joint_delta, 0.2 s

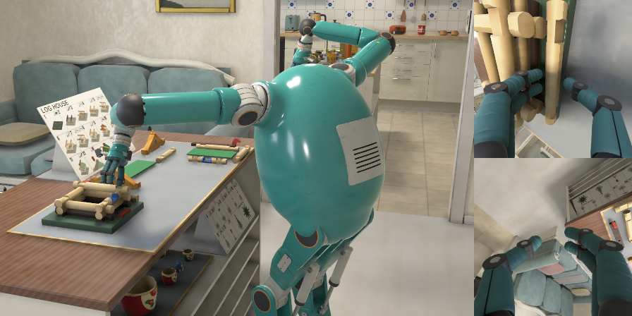R joints 117 111 -75 123 101 -92 -51, 405 -399 285, 27 -12 -95, 1 99 -12, 32, tips 0 -25 145, 12 24 147, -12 24 147. L joints 58 92 -54 107 -106 102 -25, 357 529 55, -29 47 -83, 45 -70 -55, 30, tips 0 24 146, 12 -23 147, -12 -23 147. Torso joints 435. Base. Camera -1111 1311 669, 71 -64 -30, -67 -74 -1

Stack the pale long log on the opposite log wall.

R500500500500500500500499t500500500i500500500m500500500 L490503497497494485497499t500500500i500500500m500500500
